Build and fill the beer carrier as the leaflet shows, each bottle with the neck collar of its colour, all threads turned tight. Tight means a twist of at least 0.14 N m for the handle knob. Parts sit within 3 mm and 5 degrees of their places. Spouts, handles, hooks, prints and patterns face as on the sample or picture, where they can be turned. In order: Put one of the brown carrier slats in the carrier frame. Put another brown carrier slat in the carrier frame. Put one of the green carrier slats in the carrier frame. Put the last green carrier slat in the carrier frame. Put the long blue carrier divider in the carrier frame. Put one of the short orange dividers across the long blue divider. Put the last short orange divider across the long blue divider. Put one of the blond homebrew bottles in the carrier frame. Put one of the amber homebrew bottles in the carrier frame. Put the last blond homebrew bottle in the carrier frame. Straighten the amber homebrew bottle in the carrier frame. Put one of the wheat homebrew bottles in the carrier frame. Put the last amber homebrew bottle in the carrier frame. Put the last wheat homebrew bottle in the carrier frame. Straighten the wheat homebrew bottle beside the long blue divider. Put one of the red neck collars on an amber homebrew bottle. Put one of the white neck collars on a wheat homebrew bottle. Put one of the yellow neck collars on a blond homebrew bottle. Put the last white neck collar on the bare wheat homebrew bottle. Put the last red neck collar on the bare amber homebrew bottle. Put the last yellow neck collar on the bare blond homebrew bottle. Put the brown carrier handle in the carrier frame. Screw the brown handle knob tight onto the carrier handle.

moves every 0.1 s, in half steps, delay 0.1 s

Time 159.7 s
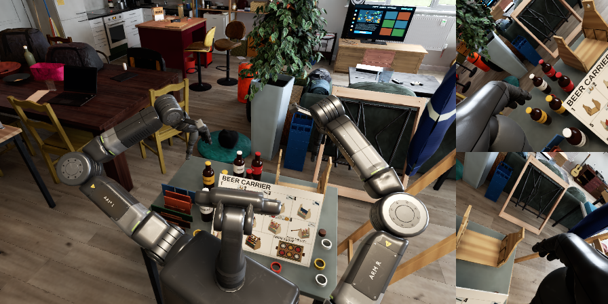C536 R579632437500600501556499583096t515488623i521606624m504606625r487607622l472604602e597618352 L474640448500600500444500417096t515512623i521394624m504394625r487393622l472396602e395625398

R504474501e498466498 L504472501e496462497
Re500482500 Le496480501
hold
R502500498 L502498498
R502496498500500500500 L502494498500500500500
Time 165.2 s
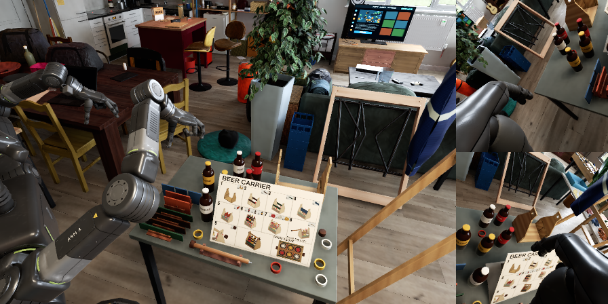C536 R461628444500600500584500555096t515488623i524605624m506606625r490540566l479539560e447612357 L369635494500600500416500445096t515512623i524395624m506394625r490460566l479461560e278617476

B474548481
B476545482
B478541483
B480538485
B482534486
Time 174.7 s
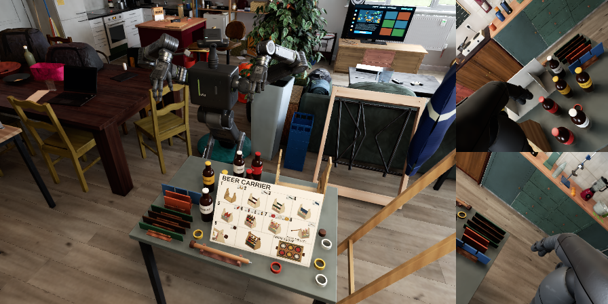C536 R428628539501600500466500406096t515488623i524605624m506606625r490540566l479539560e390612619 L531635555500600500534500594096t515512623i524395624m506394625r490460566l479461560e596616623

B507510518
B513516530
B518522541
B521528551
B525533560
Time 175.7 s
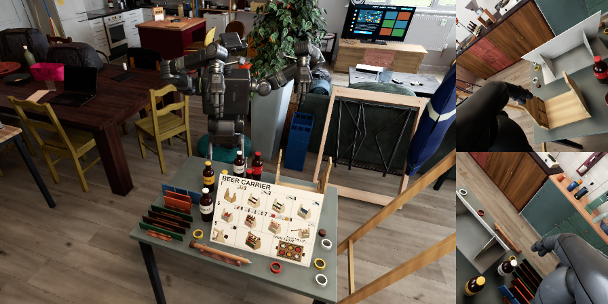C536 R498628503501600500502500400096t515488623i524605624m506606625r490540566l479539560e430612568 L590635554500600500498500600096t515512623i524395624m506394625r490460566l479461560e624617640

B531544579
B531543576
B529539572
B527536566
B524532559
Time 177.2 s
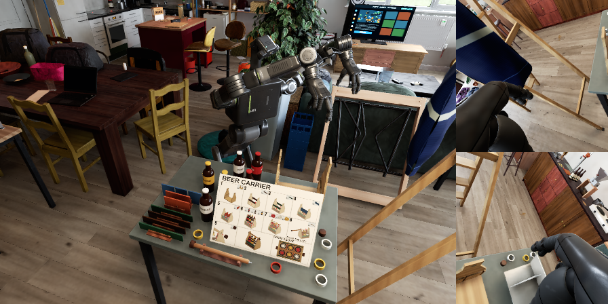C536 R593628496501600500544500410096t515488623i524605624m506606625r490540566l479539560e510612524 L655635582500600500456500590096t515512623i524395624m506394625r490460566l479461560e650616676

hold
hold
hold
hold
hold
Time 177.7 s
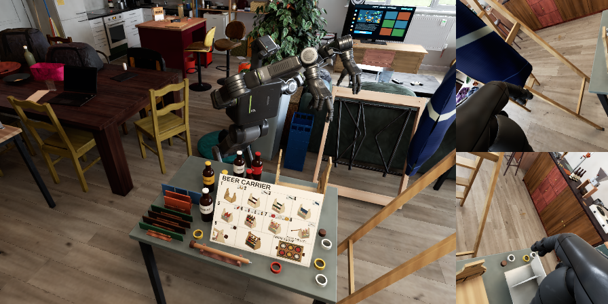C536 R594628496501600500544500410096t515488623i524605624m506606625r490540566l479539560e510612524 L655635582500600500456500590096t515512623i524395624m506394625r490460566l479461560e651616676

hold
R500502500505500497500
R502508502509500491500
R506512503516500486500
R507516505523500483500
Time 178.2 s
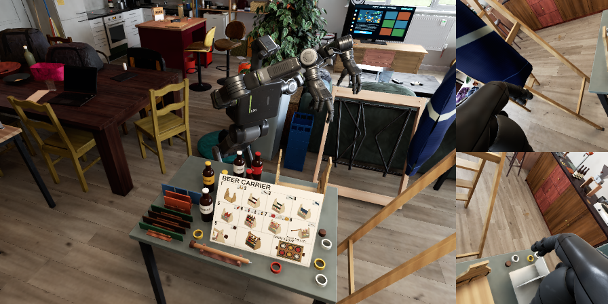C536 R595629497504600505544502410096t515488623i524605624m506606625r490540566l479539560e510613524 L655635582500600500456500590096t515512623i524395624m506394625r490460566l479461560e651617676

R509518505529500478500
R513520510534500473500
R513516510541502468500
R509512509548506463500e468544471
R505506509556508460500
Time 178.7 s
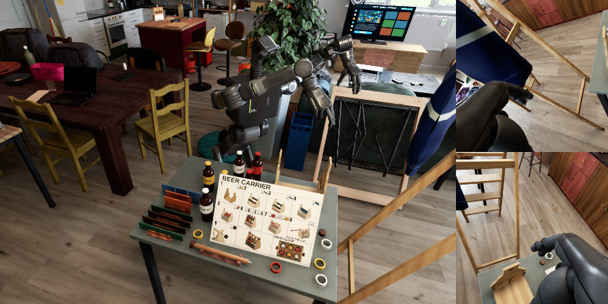C536 R599633500527590534546519413096t515488623i524605624m506606625r490540566l479539560e506622517 L655635582500600500456500590096t515512623i524395624m506394625r490460566l479461560e651617676

R501496506563510457500
R494486499569512456500
R483476489576516452500
R469466475582520451500
R453458459588522450500e436580485
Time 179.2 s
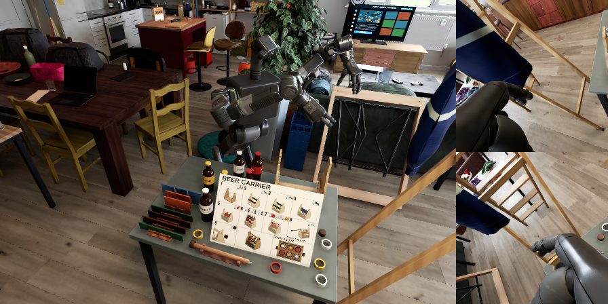C536 R600629501562538569550549429096t515488623i524605624m506606625r490540566l479539560e496638510 L655635582500600500456500590096t515512623i524395624m506394625r490460566l479461560e651617676

R436452442592522451500
R416450425596524449500
R394454408598524452500
R372460394602524450500
R351470383605522449500
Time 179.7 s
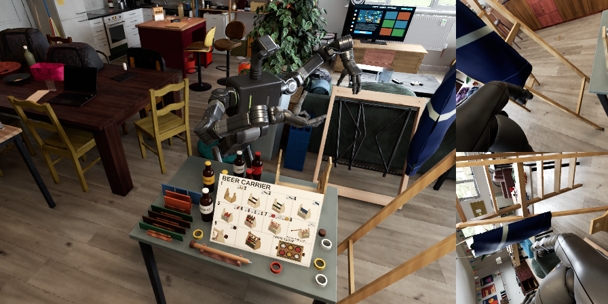C536 R579613481573450547567568470096t515488623i524605624m506606625r490540566l479539560e477660509 L655635582500600500456500590096t515512623i524395624m506394625r490460566l479461560e651617676

R332482378605520447500
R314494378603518444500
R302506386601516444500
R300518400597514443500
R300524416594512441500
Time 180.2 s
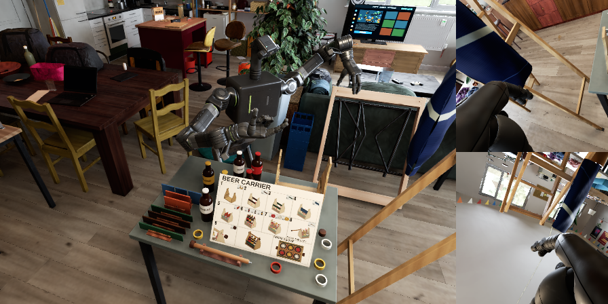C536 R536609450542413473591541508096t515488623i524605624m506606625r490540566l479539560e453677519 L655635582500600500456500590096t515512623i524395624m506394625r490460566l479461560e651617676

R304530431592510437500
R312530444590508434500
R329532455591508430500
R348534460592512425500
R379542460588516426500
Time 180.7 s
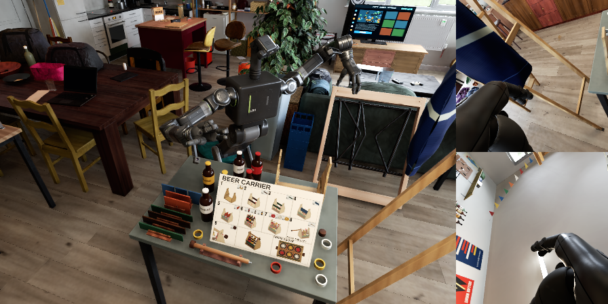C536 R479620429492464407595468504096t515488623i524605624m506606625r490540566l479539560e431676536 L654635582500600500456500590096t515512623i524395624m506394625r490460566l479461560e651617676

R403554458579522433500
R413562459572528438500
R428566467562530448500e503480490
R437562477555530455500e506480489
R443558488550530459500e505480491
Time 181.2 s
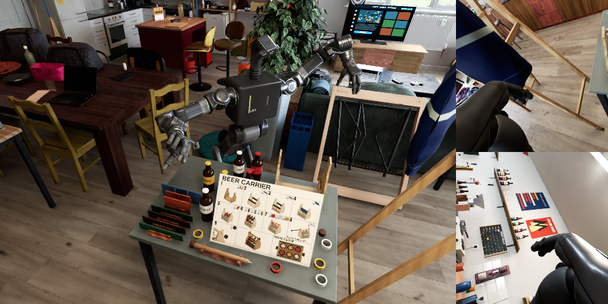C536 R454638420471538412559435453096t515488623i524605624m506606625r490540566l479539560e425666540 L655635582500600500456500590096t515512623i524395624m506394625r490460566l479461560e651617676

R452554499546530462500e505480491
R454550509544530464500e505482491
R457546516541528466500e503482494
R462544523539528467500e503482494
R466540527537528471500e500482498
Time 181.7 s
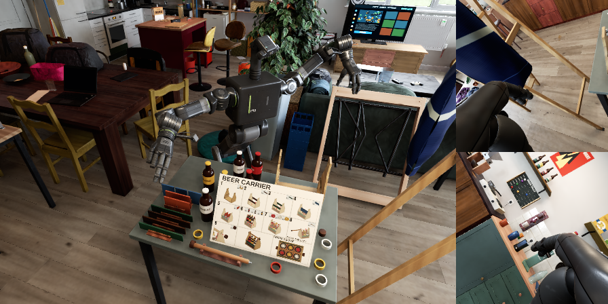C536 R442653422472575440524445420096t515488623i524605624m506606625r490540566l479539560e426661538 L655635582500600500456500590096t515512623i524395624m506394625r490460566l479461560e651617676

R469534532534526473500e500484498
R471530534532526474500e500486498
R479526535530524476500e498486500
R483522534527522480500e498486500
R483518534525520481500e500490500
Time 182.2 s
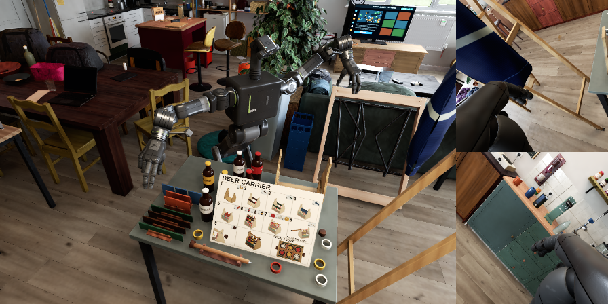C536 R434664433485595474490473404096t515488623i524605624m506606625r490540566l479539560e426656538 L654635582500600500456500590096t515512623i524395624m506394625r490460566l479461560e651617676

R487514532523518483500e498492500
R490512529520516485500e500492498
R492510527518516488500e500492498
R495506523516512490500e500492500 Le498498500
R495504518511510492500e502494502
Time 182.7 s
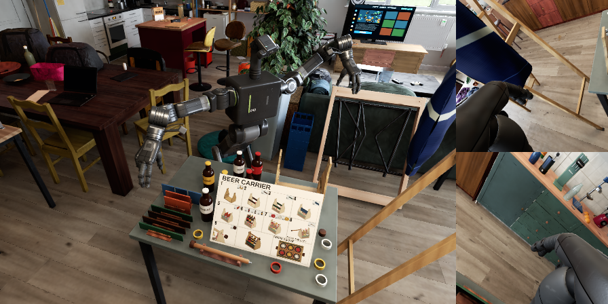C536 R431668442496600494472493404096t515488623i524605624m506606625r490540566l479539560e426654538 L654635582500600500456500590096t515512623i524395624m506394625r490460566l479461560e651616676

R496502514509508495500e502498500
R501500510507504497500e502498500
Re500498500
R502498502
hold
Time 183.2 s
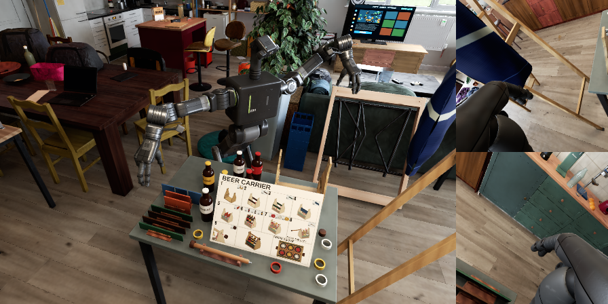C536 R430668445500600500468500405096t515488623i524605624m506606625r490540566l479539560e426653538 L654635582500600500456500590096t515512623i524395624m506394625r490460566l479461560e650617676

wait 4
R504498499
hold
R504496499
hold
hold
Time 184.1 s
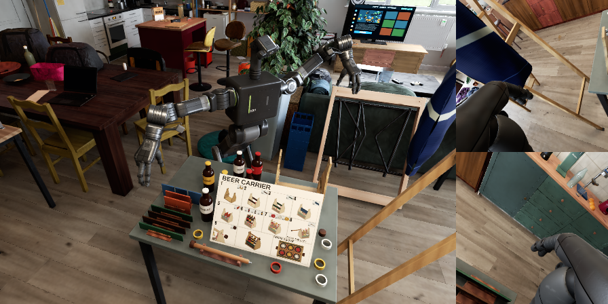C536 R430668445500600500468500405096t515488623i524605624m506606625r490540566l479539560e426653538 L654635582500600500456500590096t515512623i524395624m506394625r490460566l479461560e650616676

R502518500t500501500i500497501m500499500
R502540500500502500500t500506501i500490501m500493500
R502566500t500512501i500485501m500488500
R502586500t500514501i500488500m500488500
R502600500t500513500i500490500m500488500
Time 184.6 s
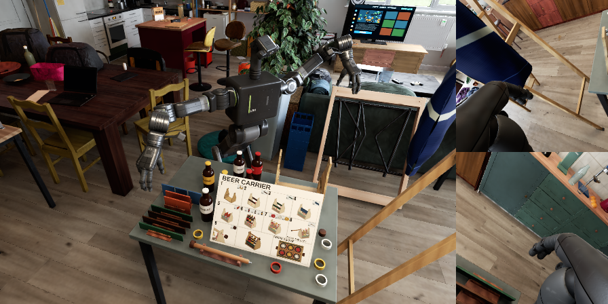C536 R430676445500600500467500406089t515494624i524595626m506600625r490540566l479539560e424655540 L654635582500600500456500590096t515512623i524395624m506394625r490460566l479461560e650616676

R502604500t500512500i500489500m500488500
R502606500500500498500t500513500i500488500m500488500
R502604500t500513500i500489500m500488500
R502604500t500511500i500488500m500488500
R504604501t500510500i500487500m500488500
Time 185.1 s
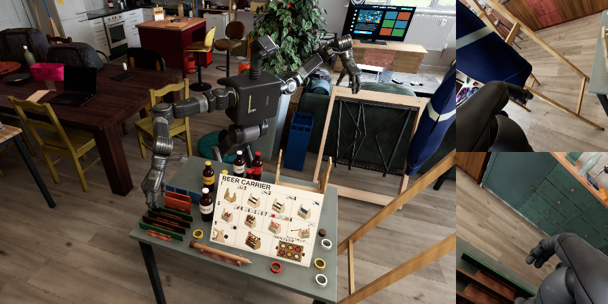C536 R430704445500600500467500406051t515514624i524578626m506581625r490540566l479539560e421658545 L654635582500600500456500590096t515512623i524395624m506394625r490460566l479461560e650617676

R502600498t500509500i500487500m500488500
R502590498t500509500i500494500m500488500
R502570500t500510500i500494500m500493500
R502546500t500506500m500495500
R502520500t500504500m500497500
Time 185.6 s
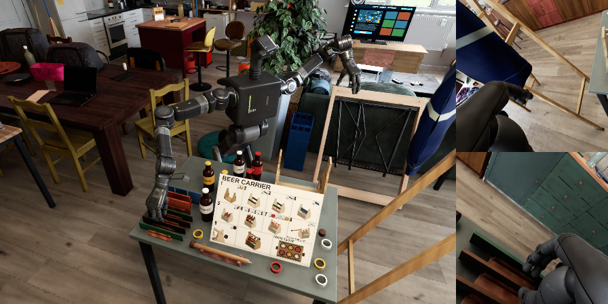C536 R430730445501600500467500406018t515530625i524563626m506563625r490540566l479539560e422661543 L654635582500600500456500590096t515512623i524395624m506394625r490460566l479461560e650617676

R502506500t500501499i500497499m500498499l500500499
Rt500508497i499495498m500495498r500500498l500501498
Rt500501500i500499500m500499500r500500499l500500499
Rt500506499i499498499m500497499r500500499l500500499
Rt501510497i499496498m500496498r500500497l501500497
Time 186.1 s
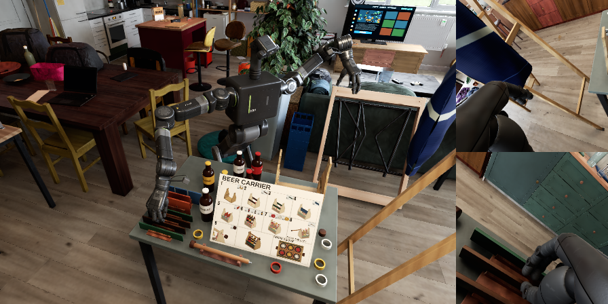C536 R430731445500600500467500406007t515536623i523557625m506559624r490540565l478539559e423662543 L654635582500600500456500590096t515512623i524395624m506394625r490460566l479461560e650616676

Rt500499501i500502501m500501501r500500501l501500501
hold
Ri501504502r500500502l500500502
Rr500500501
hold
R502500500
R502516498
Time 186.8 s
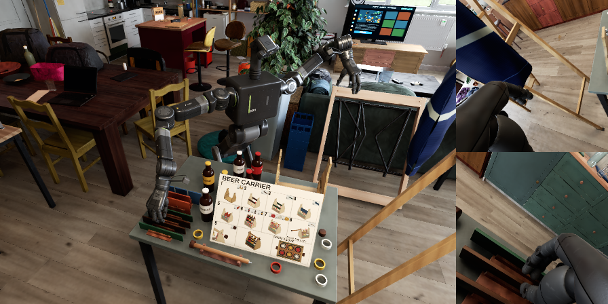C536 R430731445500600500467500406011t515534624i524560626m506560626r490540566l479539559e423662543 L654635582500600500456500590096t515512623i524395624m506394625r490460566l479461560e650616676

R503532496
R503538496
R500532498500500502500
R502518500e505498491
hold
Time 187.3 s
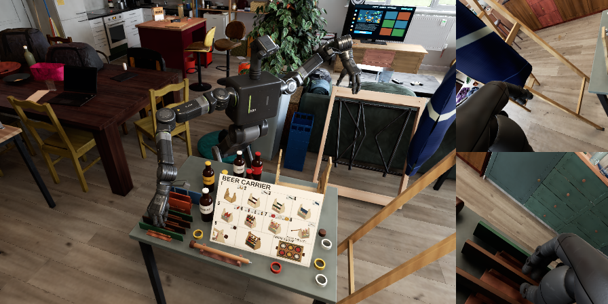C536 R430738445500600500467500406011t515534624i524560626m506560626r490540566l479539559e424664541 L654635582500600500456500590096t515512623i524395624m506394625r490460566l479461560e650616676

hold
hold
Rt500503500i500496500m500497500
Rt500506500i500494500m500495500
Ri500494500m500494500
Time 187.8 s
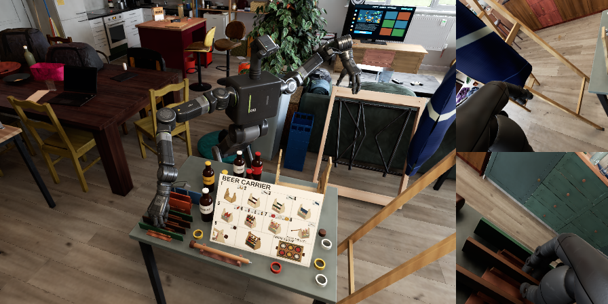C536 R430739445500600500467500406008t515535625i524558626m506558626r490540566l479539559e425663540 L654635582500600500456500590096t515512623i524395624m506394625r490460566l479461560e651616676

Rt500505500i500493500m500494500
Rt500503499i499497499m500498499
Rt501508497i499496498m500497498r500500498l500500499
Rt501512495i498495497m500496497r500500497l501500497
hold
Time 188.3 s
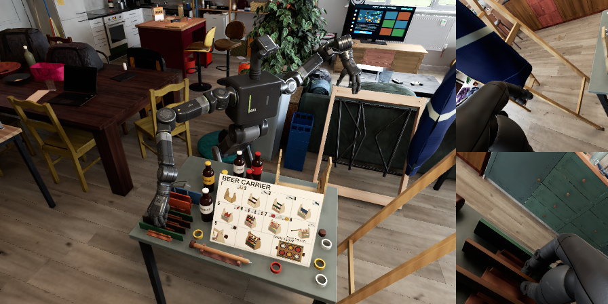C536 R430739445500600500467500406002t515537625i524555626m506555626r490540565l478539559e425663540 L654635582500600500456500590096t515512623i524395624m506394625r490460566l479461560e651616676

Rt501512496i498493497m500495497r500500497l501501497
Rt501511497i499493498r500500497l501501497
R502496500
R502488500r500500497l500500498
R502476500
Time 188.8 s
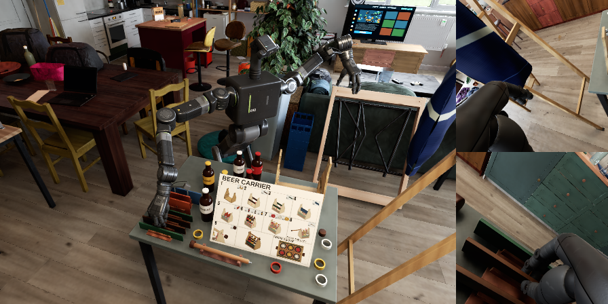C536 R430739445500600500467500406002t515538625i525555626m507555625r490540561l479540554e424663540 L654635582500600500456500590096t515512623i524395624m506394625r490460566l479461560e651616676

R500460500r500501497l500500498
R502450500
R502456500
R502466498r500501498l500501499
R502482500
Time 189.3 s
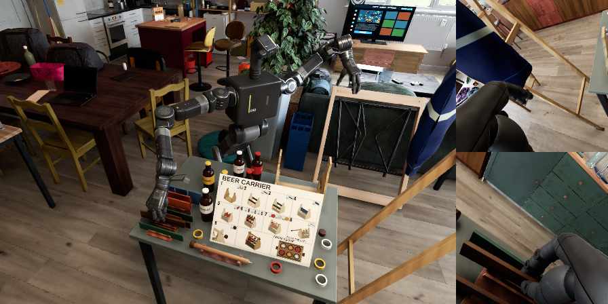C536 R430729445500600500467500406002t515538625i525554626m507555625r490541558l479540552e423661543 L654635582500600500456500590096t515512623i524395624m506394625r490460566l479461560e651616676

R502492500
Rr499501499l500501499
hold
R504496499t502514495i498493497m499494497
R518482503t503518493i497491496m499492496r500501500
R534466505i497490496m499491496
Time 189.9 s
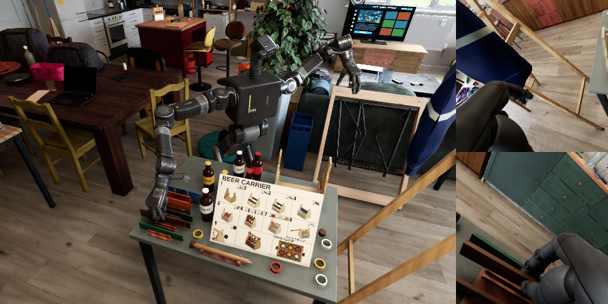C536 R430728445500600500467500406001t515538625i524554626m507555625r490542556l478542551e422661543 L654635582500600500456500590096t515512623i524395624m506394625r490460566l479461560e651616676

R553446510
R567432514
R578420518
R580418518
R580420518
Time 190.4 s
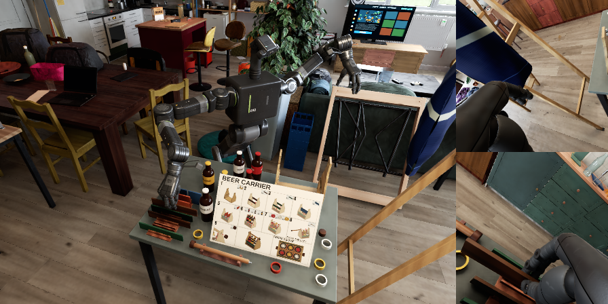C536 R446712448500600500467499406001t515539624i524554626m507555625r490543556l478542551e422659544 L654635582500600500456500590096t515512623i524395624m506394625r490460566l479461560e651616676

R583420516
R583420516
R582418518
R582420520
R582422520500498498500e532484462
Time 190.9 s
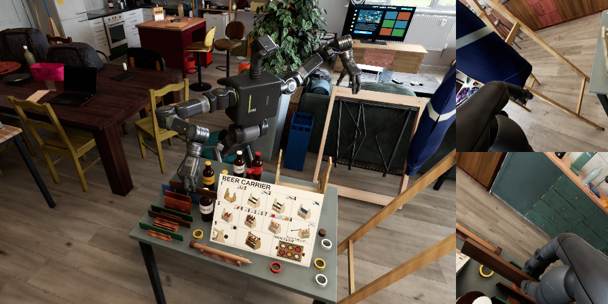C536 R467691453500600500467500406001t515539624i524554626m507555625r490543556l478542551e426658538 L655635582500600500456500590096t515512623i524395624m506394625r490460566l479461560e651616676

R586424523e536478461
R585426527
R588436533
R593442538
R595456544
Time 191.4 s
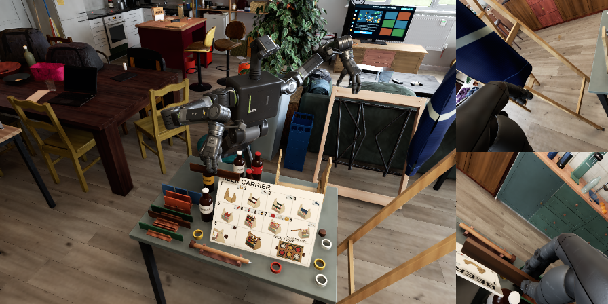C536 R490672460500600499468500405001t515539624i524554626m507555625r490543556l478542551e436653528 L655635582500600500456500590096t515512623i524395624m506394625r490460566l479461560e650616676

R598466551500498498500e554478465
R599478555e553476469
R597488559e552466473
R594500562e550458479
R594500564e551442485
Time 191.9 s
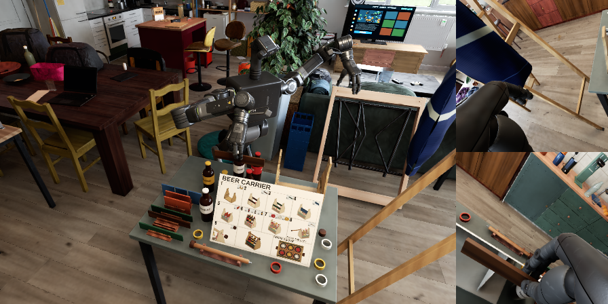C536 R515666474501600499468500405001t515539624i524554626m507555625r490543556l478542551e450647519 L655635582500600500456500590096t515512623i524395624m506394625r490460566l479461560e651617676

R593504568e558436488
R591504568502498498500e564432493
R589504568e567428500
R589502568e576426505
R591502570e585420514
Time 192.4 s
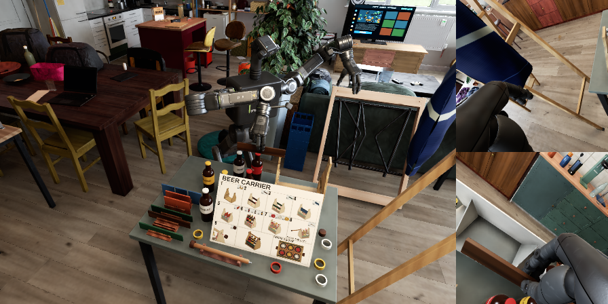C536 R540667492502600500469500405001t515539624i524554626m507555625r490543556l478542551e466630516 L655635582500600500456500590096t515512623i524395624m506394625r490460566l479461560e650616676

R591504568e592424522
R590508562e596444520
R593514558500498498500e600456523
R594526550e604474519
R593538542e603498513
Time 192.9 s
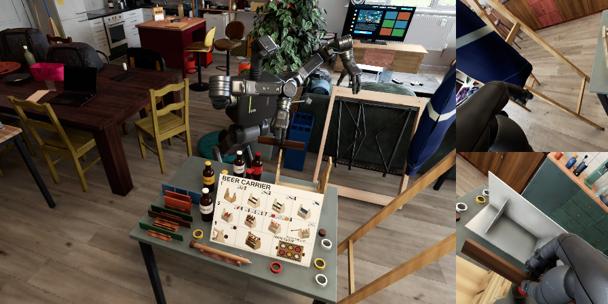C536 R565670509502600499470500405001t515539624i524554626m507555625r490543556l478542551e491613521 L655635582500600500456500590096t515512623i524395624m506394625r490460566l479461560e650616676

R590554531e602520507
R586566521e598534506
R579576512e588544505
R570582506500498498500e579560499
R556588502
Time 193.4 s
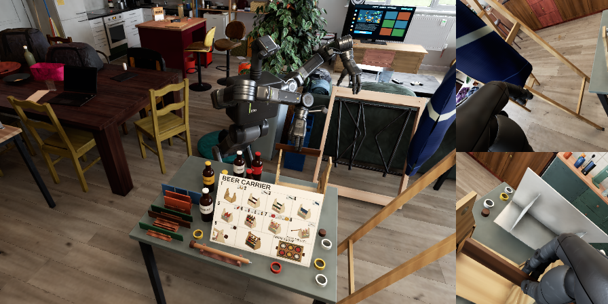C536 R586684515502600500470500405001t515539624i524554626m507555625r490543556l478542551e517618523 L655635582500600500456500590096t515512623i524395624m506394625r490460566l479461560e650616676

R543588498
R525572498
R512550500
R502524500
hold
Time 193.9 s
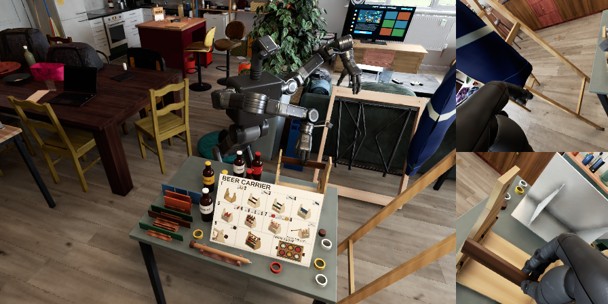C536 R596705515502600500471501404001t515539624i524554626m507555625r490543556l478542551e529631523 L655635582500600500456500590096t515512623i524395624m506394625r490460566l479461560e650616676

hold
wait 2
R496498499
R492498499
hold
hold
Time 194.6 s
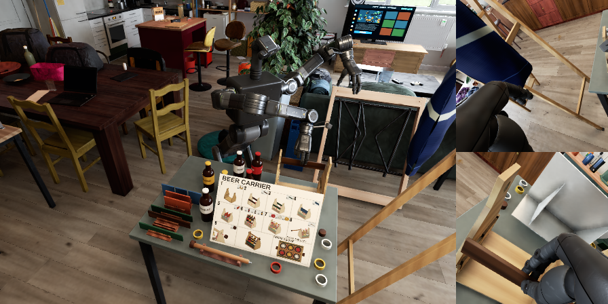C536 R596705515503600500470501404001t515539624i524554626m507555625r490543556l478542551e529632522 L655635582500600500456500590096t515512623i524395624m506394625r490460566l479461560e650616676

hold
R498502500498498502500
R496506499496496501500
R496510499496496501500
R496512497498496502500
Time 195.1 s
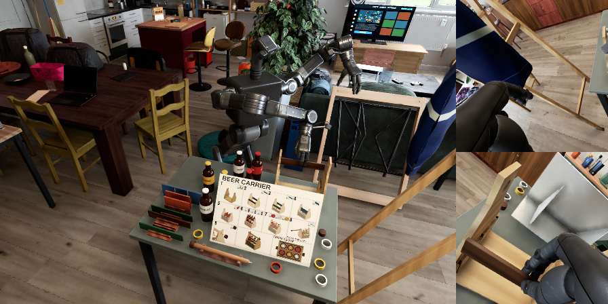C536 R596706515502600498472499404001t515539624i524554626m507555625r490543556l478542551e529632522 L655635582500600500456500590096t515512623i524395624m506394625r490460566l479461560e650616676

R496520499
R498526500e505524495
R498530500e503536490
R498530500e503532492
R498530500e507526497
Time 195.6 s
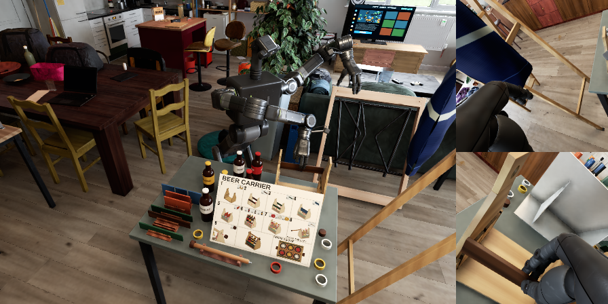C536 R595713515501600498474498404001t515539624i524554626m507555625r490543556l478542551e530637521 L655635582500600500456500590096t515512623i524395624m506394625r490460566l479461560e650616676

R498526500
R500516502
R499506504
R496502499
R495502493
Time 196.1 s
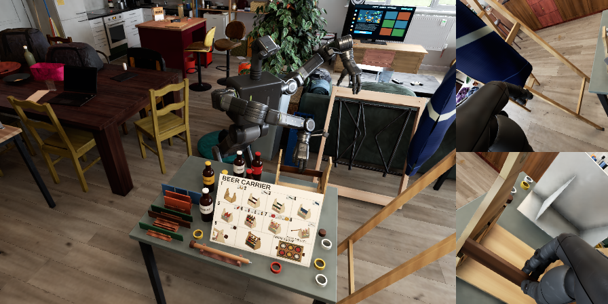C536 R596718515501600497473498404001t515539624i524554626m507555625r490543556l478542551e531641521 L655635582500600500456500590096t515512623i524395624m506394625r490460566l479461560e650616676

R498500498
R499500506e503514496
R497500504e501520496
R497500493e493518493
R497502493
